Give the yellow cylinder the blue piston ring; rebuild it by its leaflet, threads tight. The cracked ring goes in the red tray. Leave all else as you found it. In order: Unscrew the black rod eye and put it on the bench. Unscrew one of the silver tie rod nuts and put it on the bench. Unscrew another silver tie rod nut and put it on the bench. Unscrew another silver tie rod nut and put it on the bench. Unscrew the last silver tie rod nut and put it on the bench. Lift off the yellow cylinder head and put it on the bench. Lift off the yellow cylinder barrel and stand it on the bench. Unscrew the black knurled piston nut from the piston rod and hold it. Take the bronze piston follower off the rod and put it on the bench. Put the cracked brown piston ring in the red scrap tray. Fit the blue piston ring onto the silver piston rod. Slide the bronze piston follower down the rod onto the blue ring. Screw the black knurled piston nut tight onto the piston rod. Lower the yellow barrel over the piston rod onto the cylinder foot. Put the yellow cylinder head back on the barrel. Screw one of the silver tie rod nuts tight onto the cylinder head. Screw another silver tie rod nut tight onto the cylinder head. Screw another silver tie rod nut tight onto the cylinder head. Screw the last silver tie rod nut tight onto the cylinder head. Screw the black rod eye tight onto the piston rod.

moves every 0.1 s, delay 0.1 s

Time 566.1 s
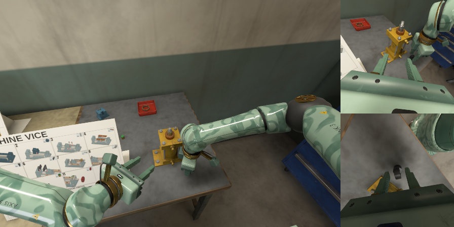C544 R520647318499600500467500406042e584561311 L480614306548549573584500445048e390554272 E487544

hold
R500499500500500500460
R500499500500500500460
R500500500500500500460
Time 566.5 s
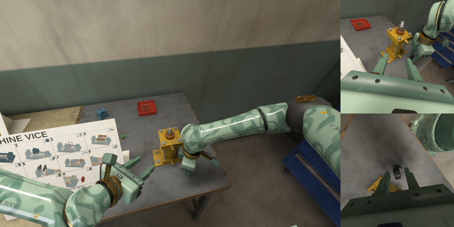C544 R520647318499600500467500406024e584561311 L480614306548549573584500445048e390554272 E487544

hold
hold
hold
R500487499500487500500 L508497512504500497488
R500474500500473500500 L516493526509500494500
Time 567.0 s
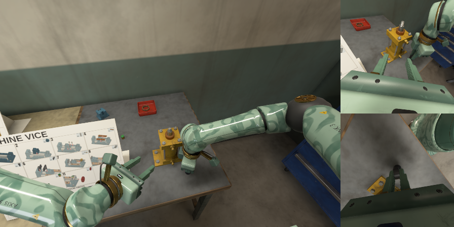C544 R520647318500600500470499405014e584561311 L481614307548548573584500445048e390554272 E487544

R500467500500462500500 L522489535514500492500
R501464500500454500500 L524487538516500490500e520518510
R500463500500450500500e505477503 L522491533513500491500
R500463499500449500500 L517496526510500494500
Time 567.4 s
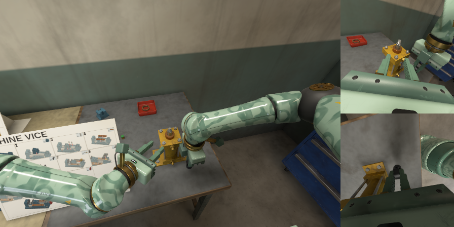C544 R520632318499600500531500405014e587553312 L491610322553527581584500445036e396560276 E487544

R500463499500449500500 L512500519506500497500
R500463499500450499500 L508501512
R500465500500452499500 L504501506
R498467501500453500500
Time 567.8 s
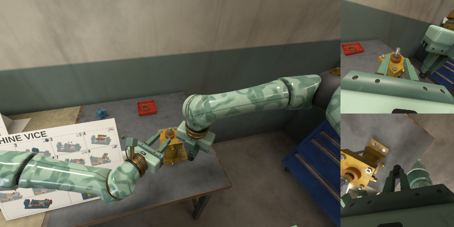C544 R520615317500600500589500455014e590544312 L496610330554519582583500445036e402564278 E487544

R493469506500453500500
R488472511499453500500 L500499499
R484475516500452500500
R481477519500450500500
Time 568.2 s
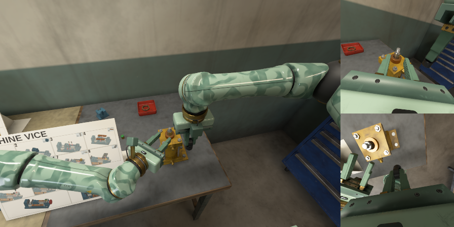C544 R517602321500600500596500527014e588540313 L496610330554519582584500445036e403564278 E487544

R480480520500450500500
R478482521500449501500
R478485522500451501500
R480490521500455501500
